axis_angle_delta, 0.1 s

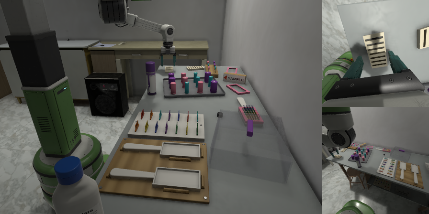R 503 505 895, 0 0 -100, 100 10 0, 74. Base. Camera 690 -987 1314, -15 88 -45, 99 15 -3

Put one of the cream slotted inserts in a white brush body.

position: 0.2 0.1 -0.6
base: 0.0 0.0 0.0
